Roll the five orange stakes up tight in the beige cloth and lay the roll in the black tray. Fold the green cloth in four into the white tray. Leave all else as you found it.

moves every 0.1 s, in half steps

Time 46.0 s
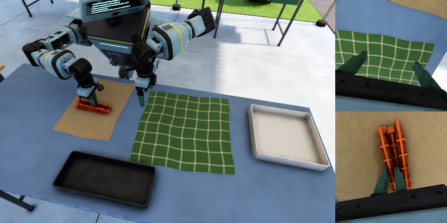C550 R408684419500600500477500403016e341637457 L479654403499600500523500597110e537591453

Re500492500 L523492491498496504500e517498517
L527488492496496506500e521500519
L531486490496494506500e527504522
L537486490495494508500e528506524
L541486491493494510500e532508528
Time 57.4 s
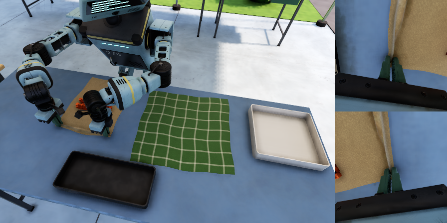C550 R373689387500600499477499403005e340639457 L430689375500600499523501597003e493635420

R500508502502500500497
hold
hold
R501476508510500497500 L501482508512500497500
R505442518518500495500 L505452516522500495500
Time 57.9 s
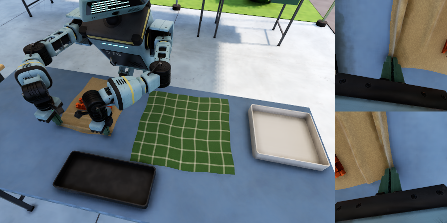C550 R373685388501600504477505403002e341638457 L431686376501600505523495597002e493635420

R508414533520500495500 L506426528522500495500
R511410551520500495500 L509418543518500495500
R516418567518498495500 L512424557518502495500
R519434581518498495500 L515436569520502495500
R522458594520500495500 L517456579520500495500
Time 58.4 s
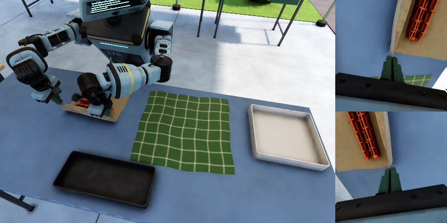C550 R377666402505598519478520405002e339630458 L434668388505598521523478595002e493628421

R523478602520500495500 L520472588520500495500
R525508602520500495500 L522496592520500495500
R524536596520500495500 L520520592520500495500
R519564577520500495500 L517546579520500495500
R514580557520500495500e468466522 L514562563518500495500e530474506
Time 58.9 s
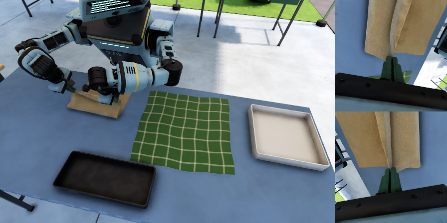C550 R383670427508593536479537409002e328639463 L439669411509592538522461590002e504633421

R508580533514500497500 L509562543512500497500
R499566514508504497500e491444511 L508550527e518488503
R500542504 L503532512
hold
L500502500
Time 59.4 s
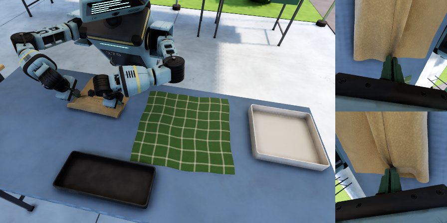C550 R384683432510590542479544412002e326630465 L441680418510590543521456587002e508629422

hold
hold
R500502500502500500530 L500502498500500500530
hold
L500500500
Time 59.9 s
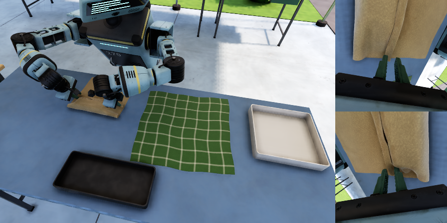C550 R384684432510590543479544413023e326630465 L441680418510590543521456587025e508629422

hold
hold
hold
R500500504498500502500 L500500504
R504502524492500501500 L504502524494500502500
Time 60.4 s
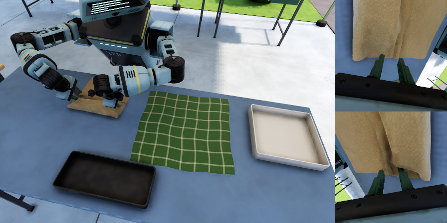C550 R384684432510590542479543412032e326630465 L441680419510590542521457588032e508629422

R511500547486500503500 L511502547486500503500
R518486567478500505500 L518492567478500505500
R523474580472500506500e466458536 L519484581472500506500e553466522
R524468588469500508500e472450536 L520478590469500508500e549462523
R524464590471500508500e482450533 L522474594472500506500e539460521
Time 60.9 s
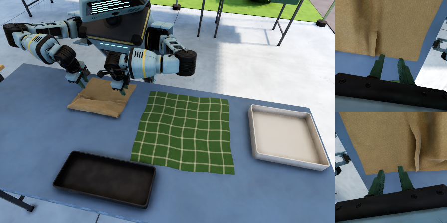C550 R389679453504598519477520405032e317622474 L446677439505598519523480595032e520623426

R524464588472500506500e490450527 L522474590474500506500e527458522
R523468582474500506500e501452520 L520478584474500506500
R518474565480500505500e505458514 L516482565480500505500
R513482545488500503500e509466509 L509486547488500503500
R507490520 L505492522494500502500
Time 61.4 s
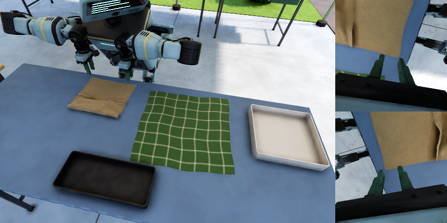C550 R394672470500600500477500403032e317610479 L450672457500600500523500597032e524613431

R504496506500500500500
hold
hold
B499500500
B492504500
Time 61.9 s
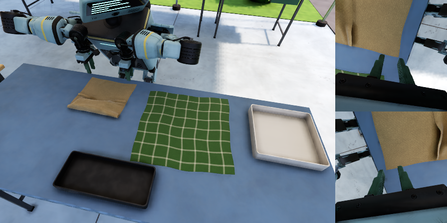C550 R394671470500600500477500403032e317609479 L450672457500600500523500597032e524613431

B483508500
B480509500
R504498504 B487506500
hold
hold
